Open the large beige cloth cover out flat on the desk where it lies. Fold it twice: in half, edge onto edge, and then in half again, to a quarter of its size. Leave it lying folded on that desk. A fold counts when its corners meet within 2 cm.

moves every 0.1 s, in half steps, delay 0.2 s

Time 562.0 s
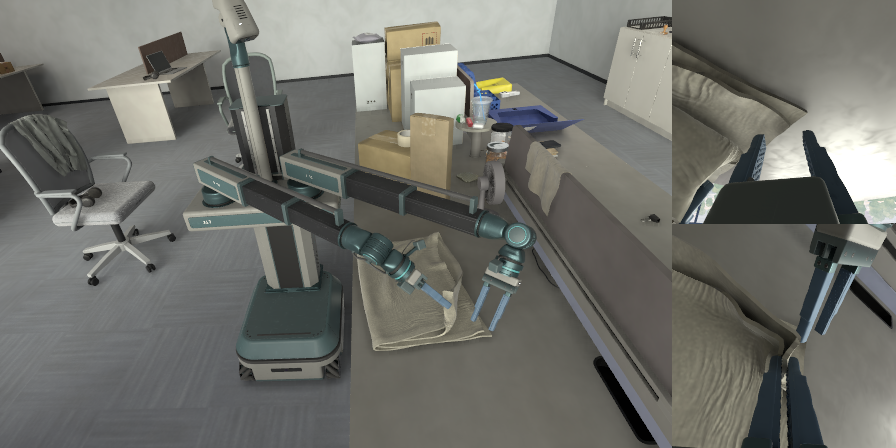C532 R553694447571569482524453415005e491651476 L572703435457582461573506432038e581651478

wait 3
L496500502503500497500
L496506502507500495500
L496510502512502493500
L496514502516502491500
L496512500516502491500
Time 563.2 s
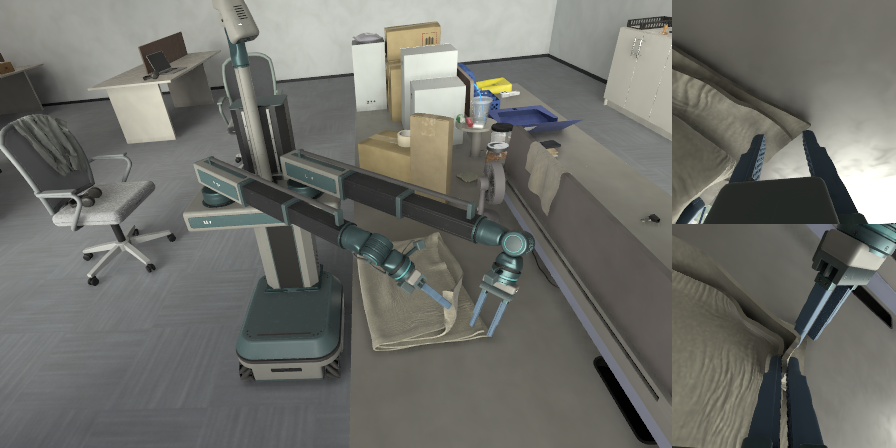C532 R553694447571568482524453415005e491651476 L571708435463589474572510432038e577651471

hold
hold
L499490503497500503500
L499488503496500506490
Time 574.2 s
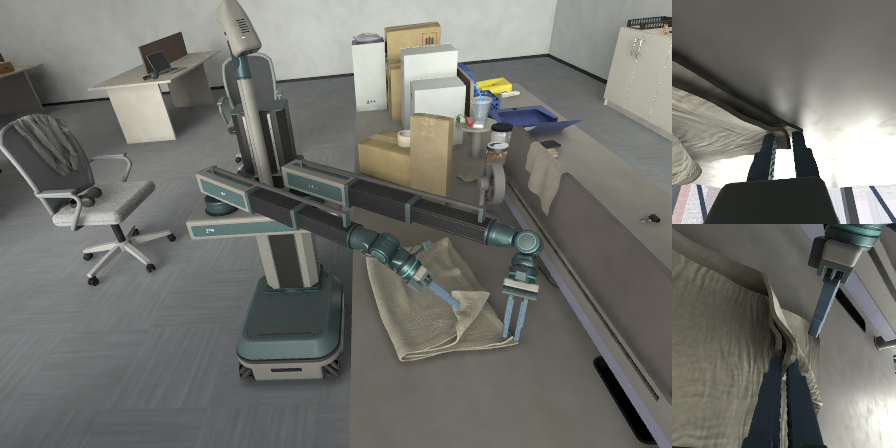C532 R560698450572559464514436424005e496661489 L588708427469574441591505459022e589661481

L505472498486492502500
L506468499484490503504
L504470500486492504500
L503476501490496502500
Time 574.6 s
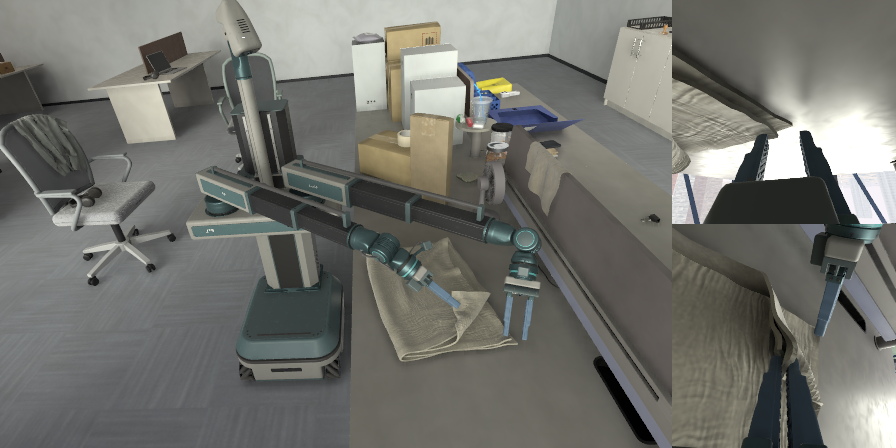C532 R560698450572559464514436424005e496661489 L590705426472569433593503465036e588661484

L502484499494498501500
hold
hold
hold
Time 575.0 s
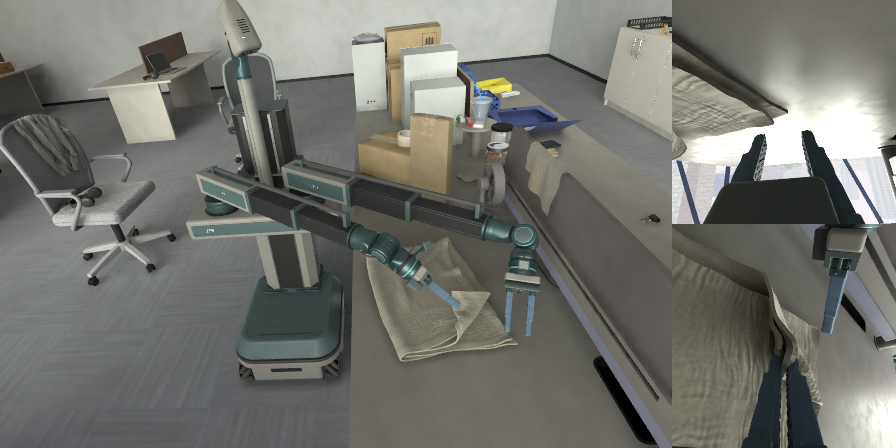C532 R560698450572559464514436424005e496661489 L591702425473564428595503467036e588661487

hold
L499494503
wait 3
R489482500497496493500 L496494502
R480466500494492485500 L495494502501502502500
R471452498492490477500 L492494501501504502500
R464444498491488474500 L494496501503506501500
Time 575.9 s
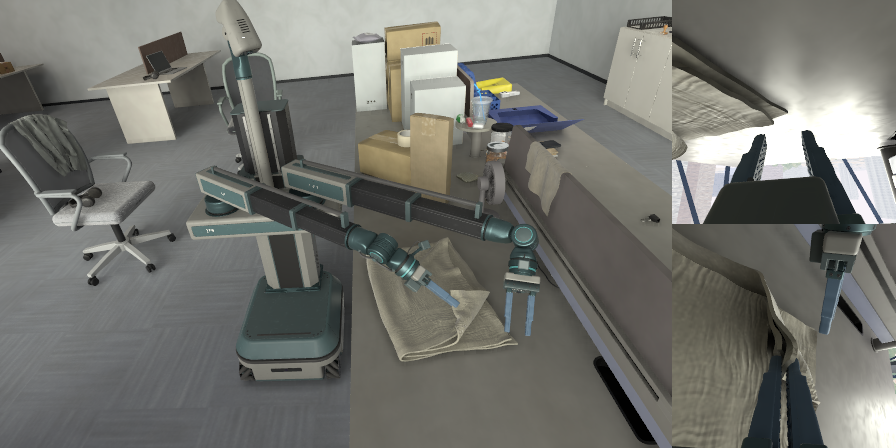C532 R559697450575556465514435426005e495661489 L590702426473564428594503467036e588661487

R461440500488486473500 L492496501503506501500
R457438501488486473500 L492496501503506501500
R452440506491484474500 L492496501
R447442508491484475500 L492496501501506502500
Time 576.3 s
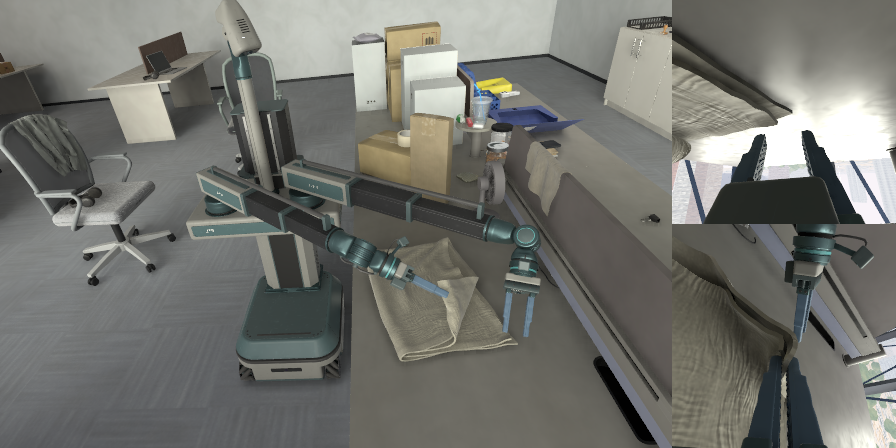C532 R553687449585541468509429430005e481661487 L589702425470565430593504464036e589661486

R444444512492482477500 L492494501501506502500
R443448514495482478500 L494496501501506502503
R442452517496482480500 L492496501
R441454519496482480500 L494496501501504502500
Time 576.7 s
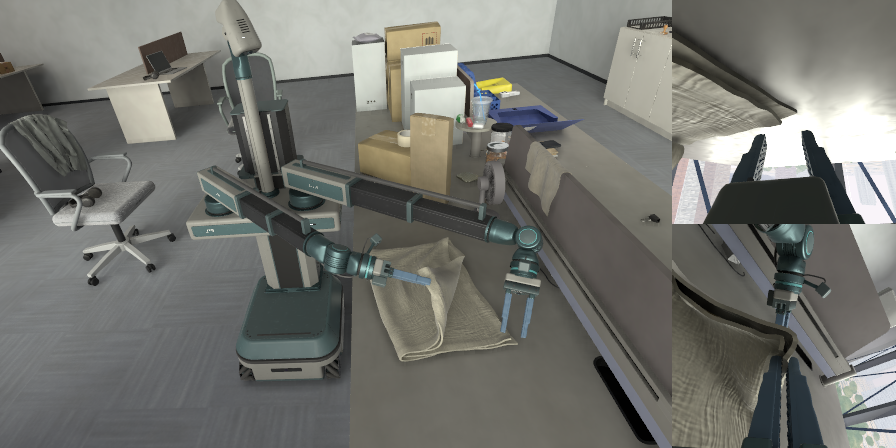C532 R540675451595522479503423436005e466661484 L588702425466565432591506460036e590661485

R442460521497484484500 L494494501501504502500
R446468521497486488500 L494496501501504502500
R456476519498488490500
R467480514499490492500 L496494502500502500500
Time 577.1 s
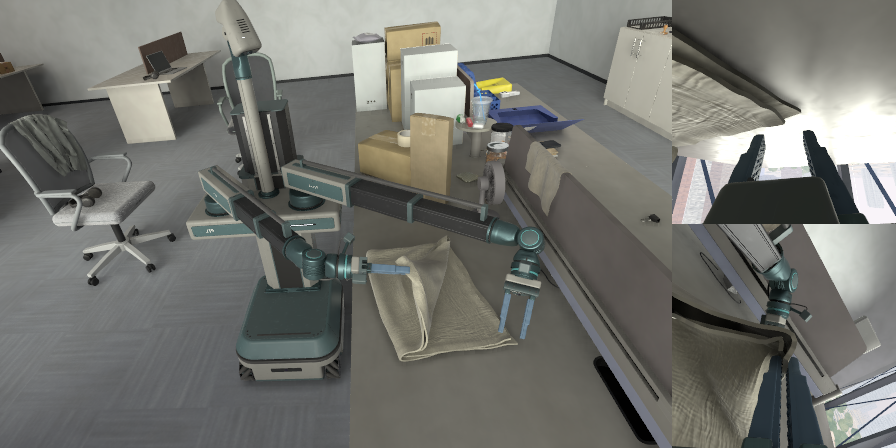C532 R528667455599509491501422438005e452661481 L587703425463565434590508457039e591661484

R482488508
hold
hold
hold
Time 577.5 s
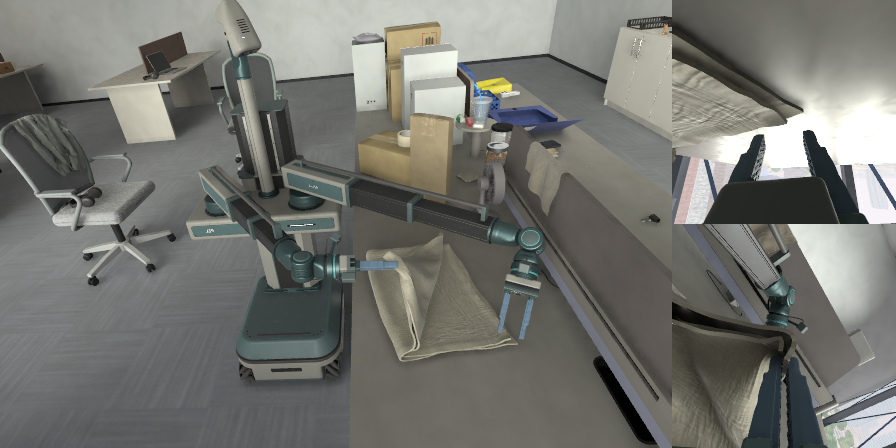C532 R522665457600505496502421438005e446661480 L586703425462565435589508456039e591661483

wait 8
L498496501
L496502502504500498500
L495508502507500495500
L497512503508500494500
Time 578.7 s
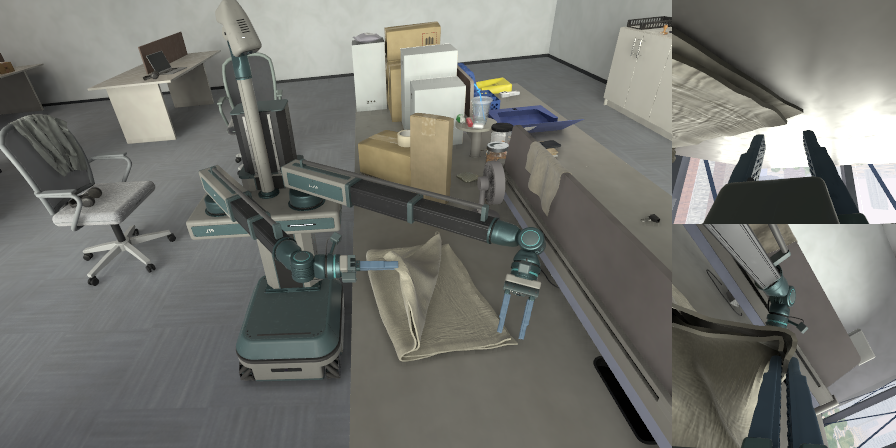C532 R522665457600505496502421438005e446661480 L586703425462566435590508456039e591661483

L499512503510500493500
L499510503508500494500
L498506501507500495484
R499494503 L497500503504500498500
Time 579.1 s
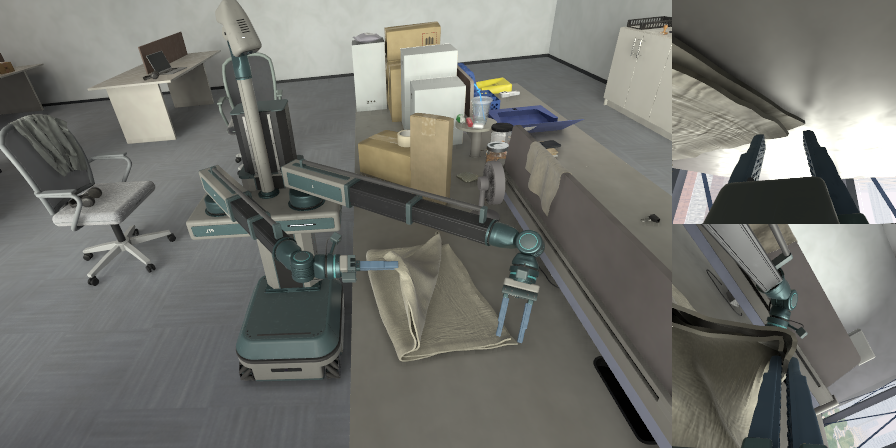C532 R522665457600505496502421438005e446661480 L586706425465571439590507457039e589661481

L493496505502500499476
L492494506500500500500
L493494503500500500490
L495494502500500500492
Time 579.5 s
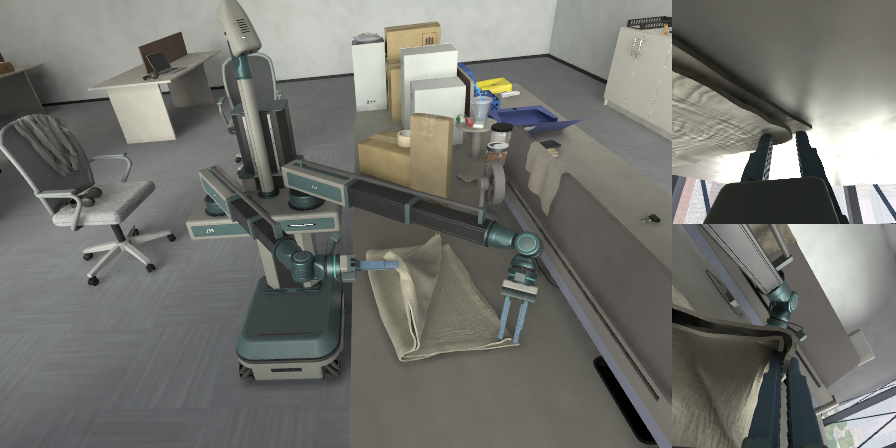C532 R522665457600505496502421438005e446661480 L585708426466573441590507457017e588661480

L493494503500500500493
L493496505
L493496505
L493496503
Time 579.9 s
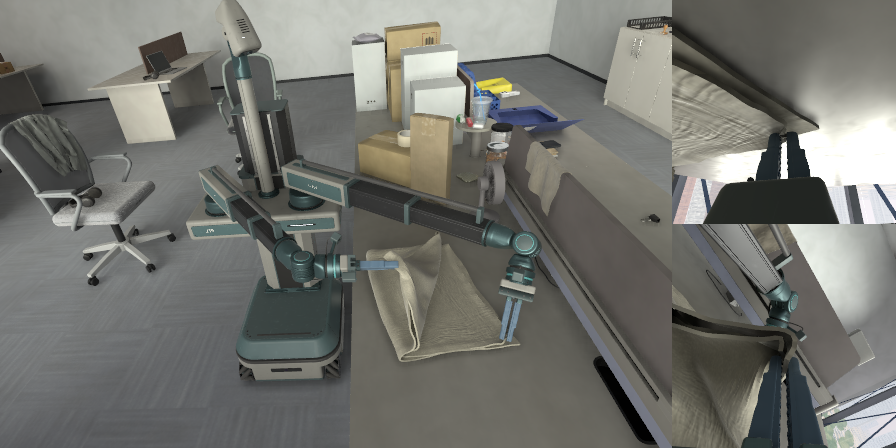C532 R522665457600505496502421438005e446661480 L584708426466573441590507457005e587661480

L493496503501500497500
hold
L496496502
hold
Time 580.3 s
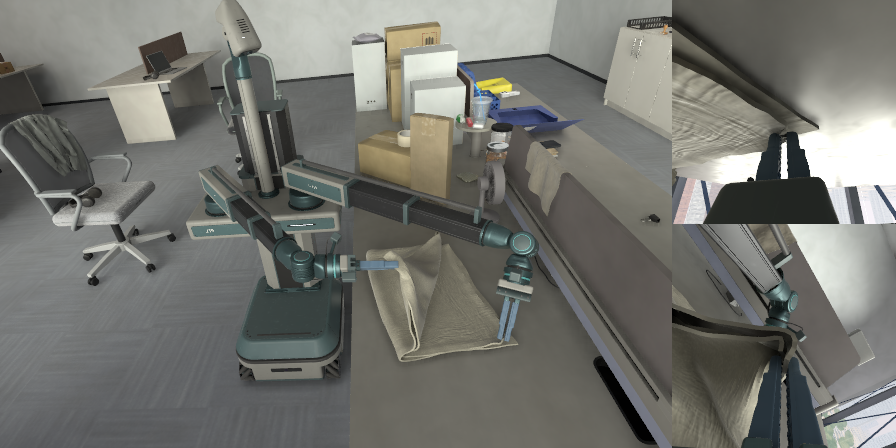C532 R522665457600505496502421438005e446661480 L583708427467574441590507457005e585661481

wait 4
R497494503499500498500 L495482504493500505500
R497490503 L494470507486500508500
R497486503498500496500 L493456510479500511500
R497486503499500494500 L491446510476500515495
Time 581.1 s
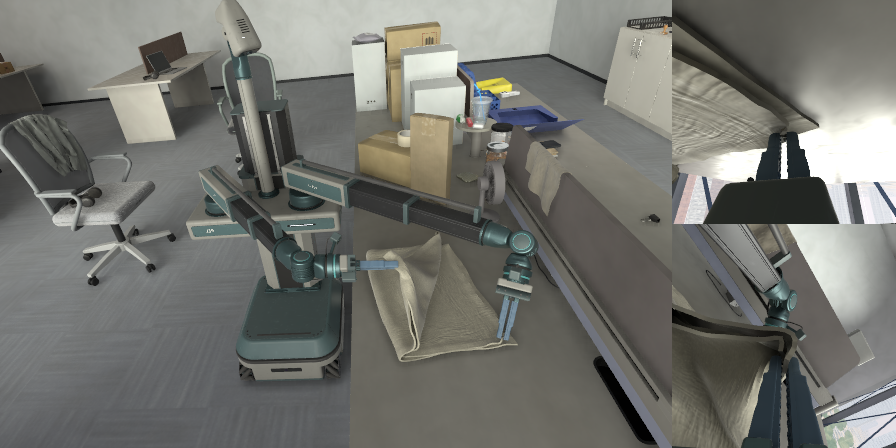C532 R522664457600504496501421438005e446661481 L582706427465571439590507457005e585661482

R495484504 L490440511474500516500
R495484504499500494500 L489438509471500515500
R495484504499500494500 L483434512471500515500
R496484506499500494500 L478434514472500517500
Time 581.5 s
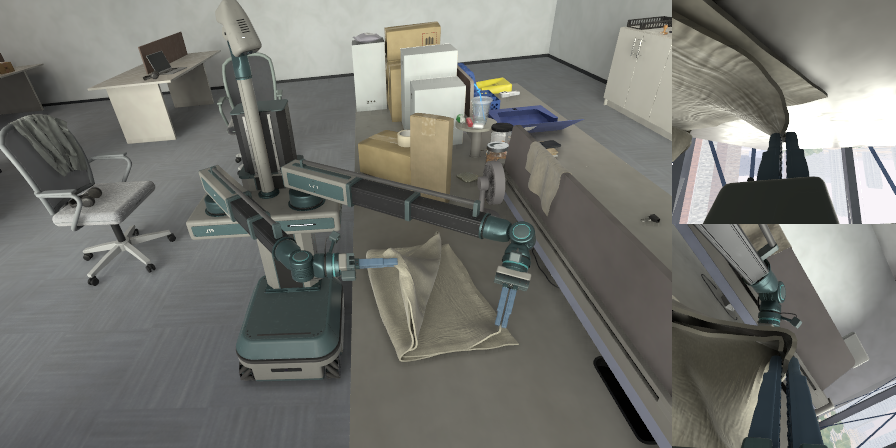C532 R522662457600501496499421438005e445661481 L581696429458555428589509455003e587661490

R494482507499500494500 L476432515472500517500
R494484507499500494500 L477432517474502516500
R495484504499500494500 L483434516476502515500
R495486504 L491438515477500512500
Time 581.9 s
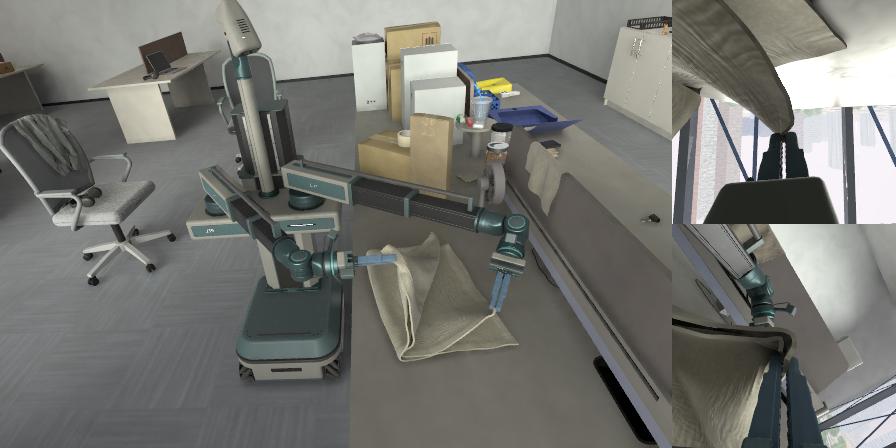C532 R521660458600498497496421439005e445661482 L577685431454537419588509454003e586661498

L501448513481500511500
R496492502499500498500 L507460510486500508500
L505476507
hold
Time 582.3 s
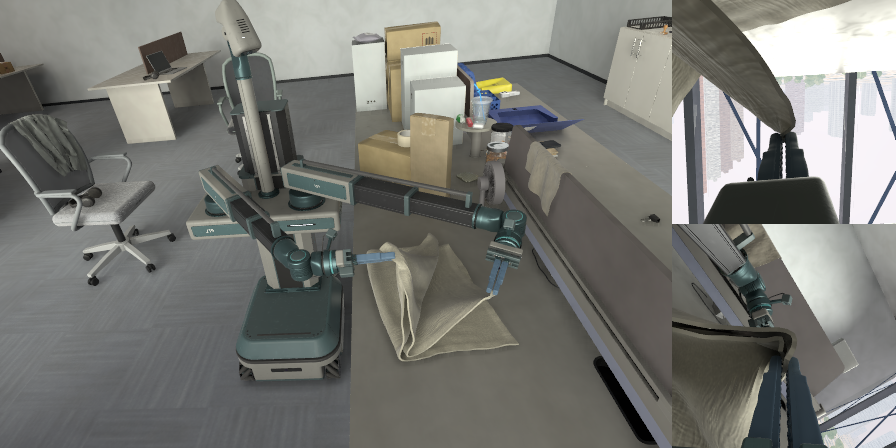C532 R520658459600495497494421439005e444661482 L575672434451517415587510452003e586661503

hold
L498494501500500500500
hold
hold
R497496503
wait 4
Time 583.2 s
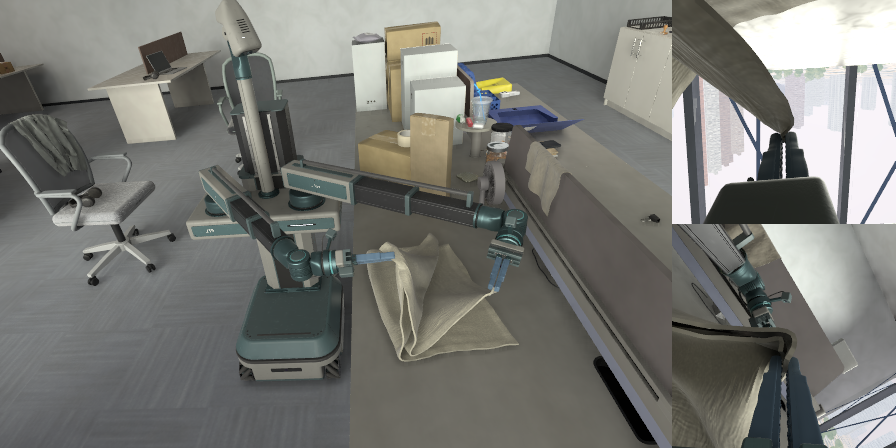C532 R520658459600495497494421439005e444661482 L576671435450515414587510451003e587661504

L505508496505500498500
L513522490510500493500
L520536485516500491500
L521546482521500489500
L522552481522500486500
L523552483524500485500
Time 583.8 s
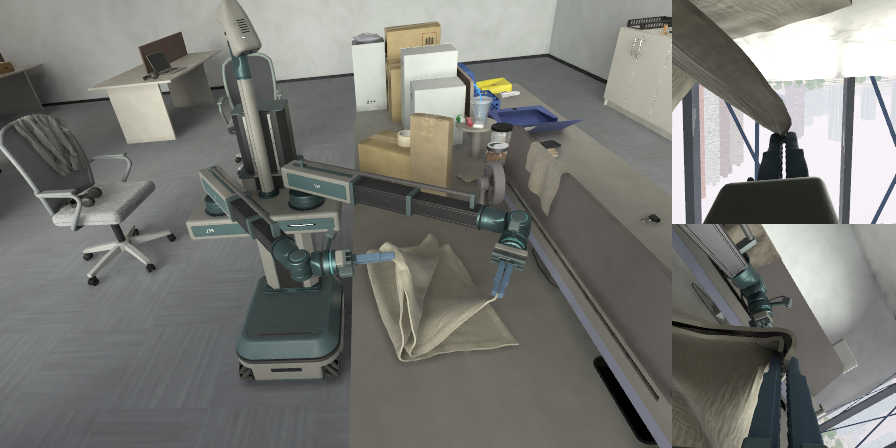C532 R520658459600495497494421439005e444661482 L579676432451523416587510452003e589661501

L520552487524500485500
L518552490526500484500
L516552491526500484500
L514548492526500484500
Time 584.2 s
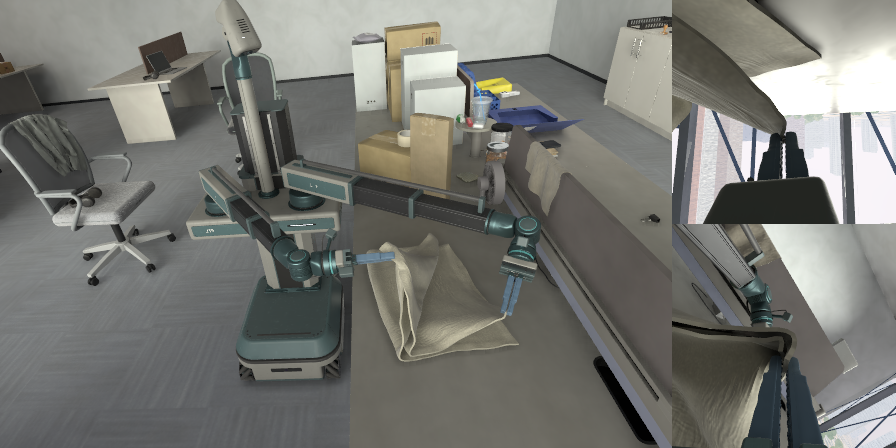C532 R520658459600495497494421439005e444661482 L584688429454542422588510454003e592661493

L510544493524500485500
L507538495520500487500
L505528496518500490500
L504518498512498493500
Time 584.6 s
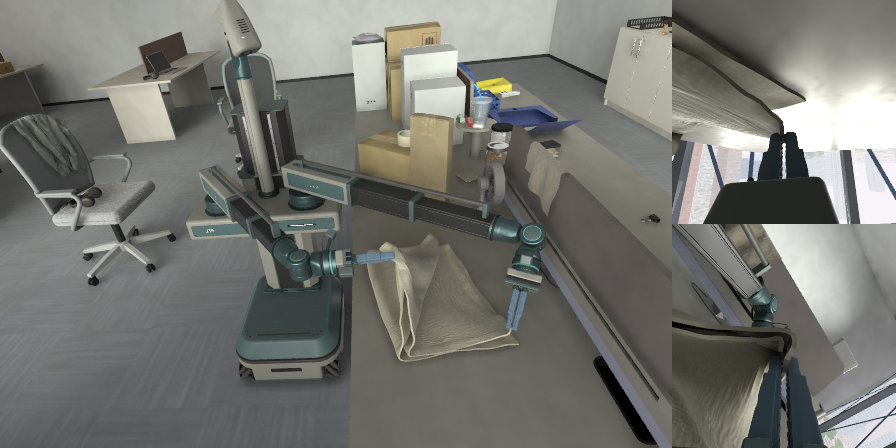C532 R520658459600495497494421439005e444661482 L587700426460561432589508455003e593661486

L502508499507498495500
hold
hold
hold
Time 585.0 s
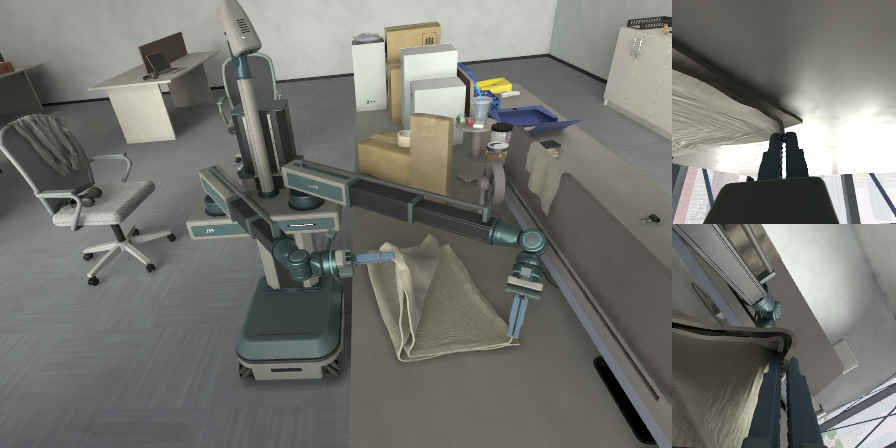C532 R520658459600495497494421439005e444661482 L588705426464569438590508457003e592661482

hold
L500498500502500499500
L504502498503500497500
L503502497505500496500
L504502498504500498510
L502498499502500499506
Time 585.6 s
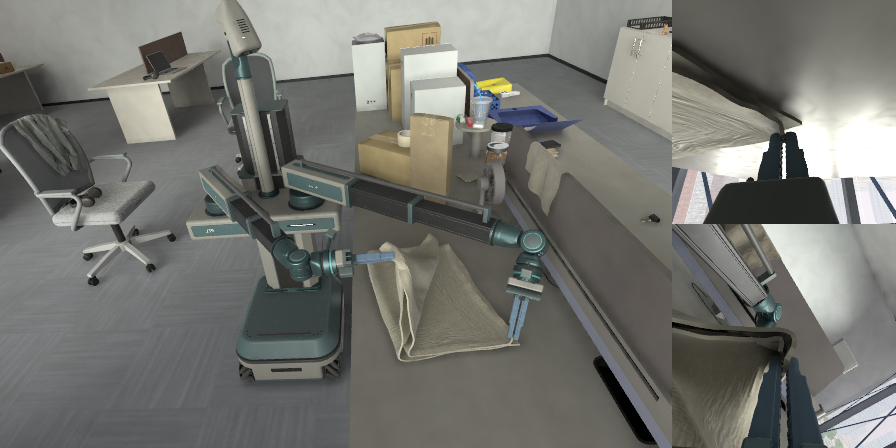C532 R520658459600495497494421439005e444661482 L588706425465571439590507457003e592661481

hold
hold
hold
hold
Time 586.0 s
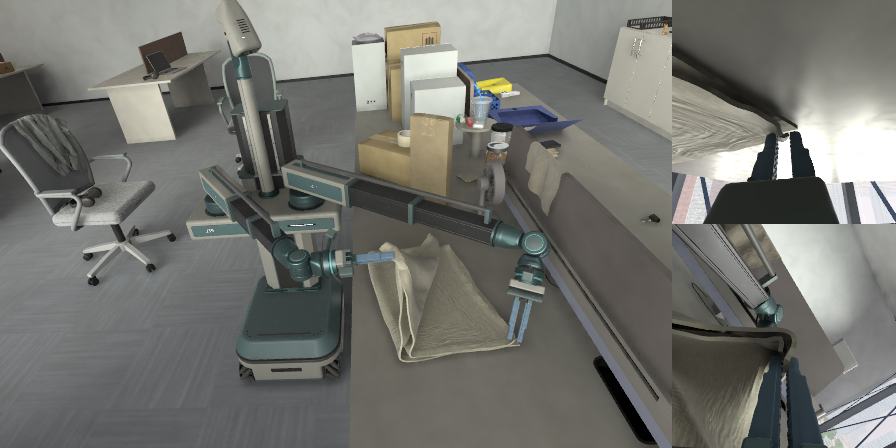C532 R520658459600495497494421439005e444661482 L589707425465572440590507457012e592661479

L499494503500500500505
L503494501
L505494498
hold
hold
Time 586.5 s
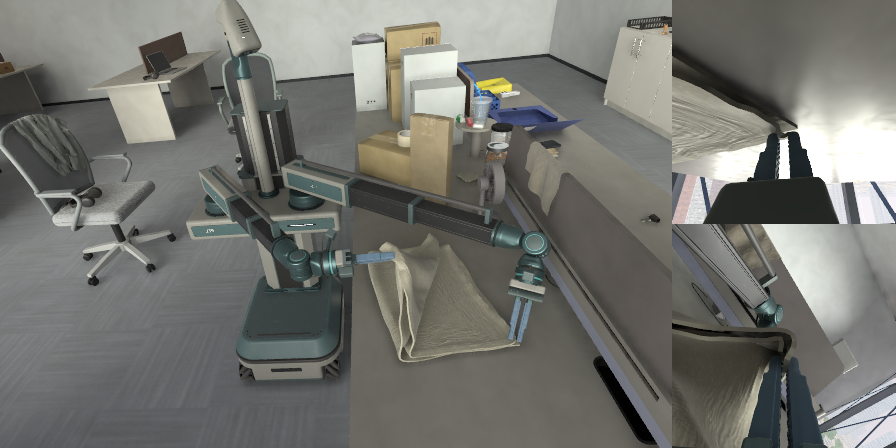C532 R520658459600495497494421439005e444661482 L589707425465572440590508457008e592661479

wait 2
L507494497498496496500
L516494493498492496500
L523492488496486495500
L527490486494484496500
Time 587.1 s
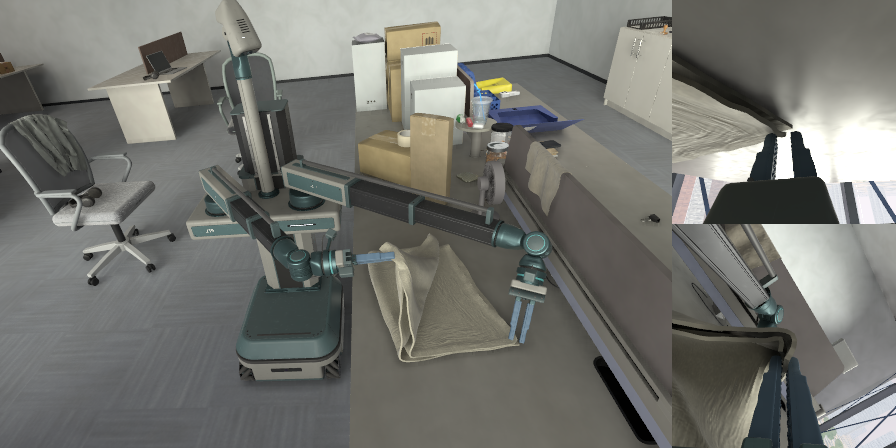C532 R520658459600495497494421439005e444661482 L590707424465572440590507457013e593661479

L522488490495486498500
L517488495495488498505
L511482504491490500500
L506474515487492501513
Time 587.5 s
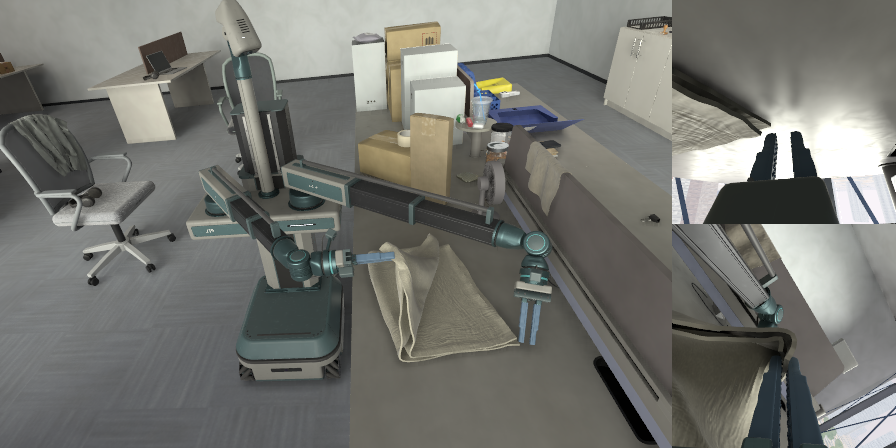C532 R520658459600495497494421439005e444661482 L595706421474571435594504466013e593661479

L509464525482490504500
L512458527478490505507
L512456527478490505500
L509458525480490504504
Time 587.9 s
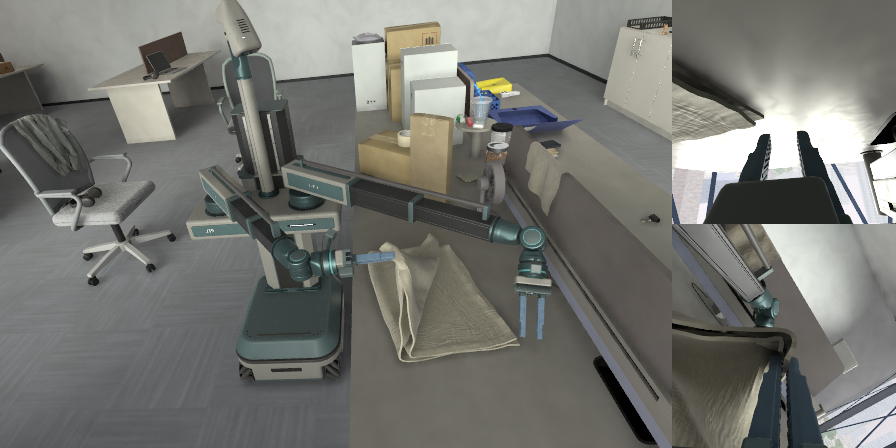C532 R520658459600495497494421439005e444661482 L598702423479564426596502474026e592661486

L507464521484492503500
L506472515487494501500
L501482508
L500490504
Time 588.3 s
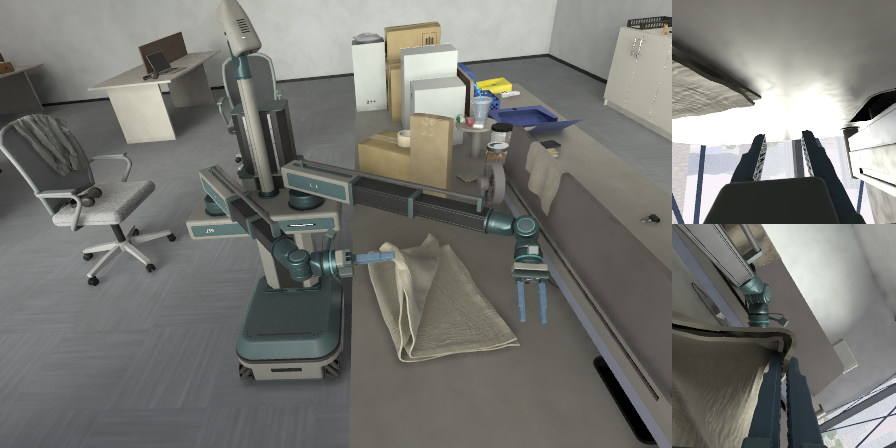C532 R520658459600495497494421439005e444661482 L601695428482554417598502480036e592661496

hold
hold
hold
R517496495497506499500
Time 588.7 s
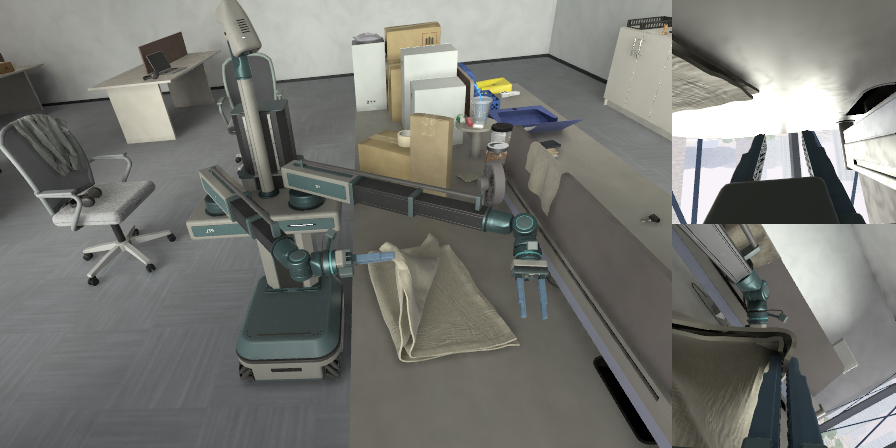C532 R520658459600495497494421439005e444661482 L601693429483550415598501482036e592661498

R538496483496512500500
R559496474494518501500
R567496468492522501500
R573498468490524502500
R571500469491524504500
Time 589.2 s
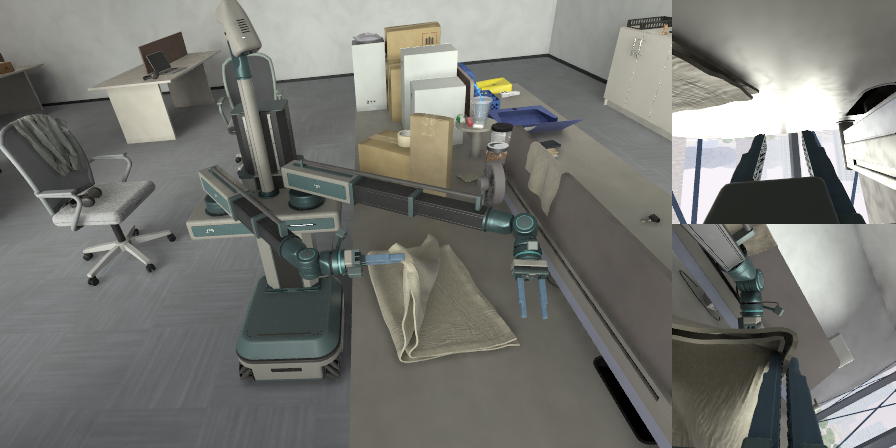C532 R528659455599495489490419442005e451661483 L601693429483550415598501482036e592661498

R571508469492524508500
R569518468492524512500
R568524470494524516500
R566528471495524518500
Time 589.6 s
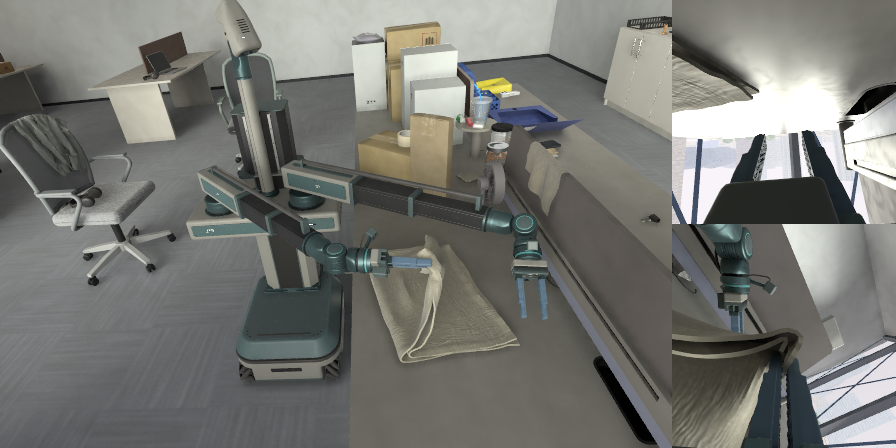C532 R544660448596498472483415449005e468661485 L601693429483550415598501482036e591661498

R561530471495524519500
R558534472496520521500
R549536476499516522500
R539538479501514522500
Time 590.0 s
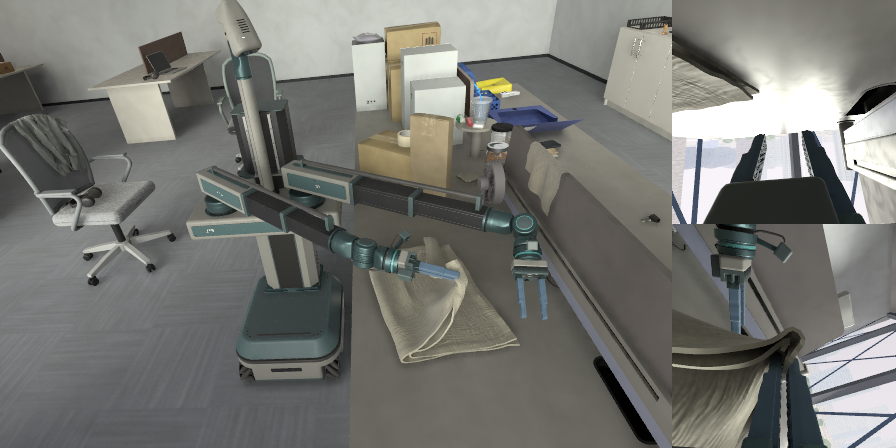C532 R559667441589509456487411455005e485661487 L601693429483550415598501482036e591661498

R536540482503514523500
R531550482507512525500
R526560480511510530500
R514562483515508530500
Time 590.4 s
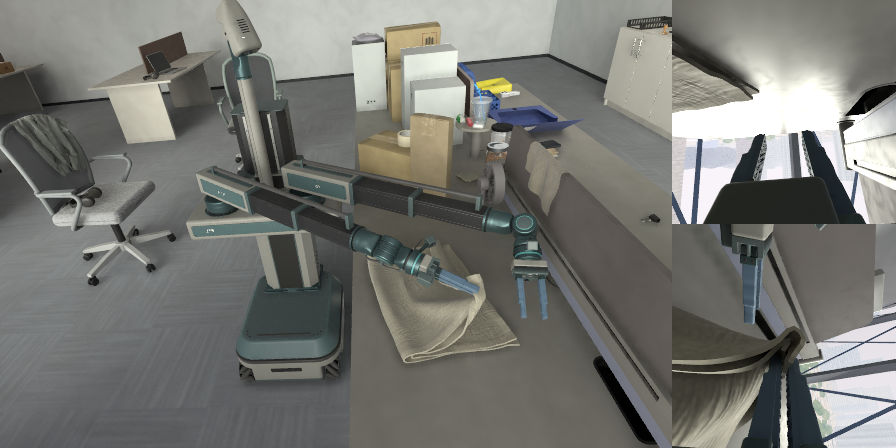C532 R568675437583521448495410456005e500661487 L601693429483550415598501482036e591661498

R503558488517506528500
R498546495514504522500
R497532497511502515500
R496516500508500508500
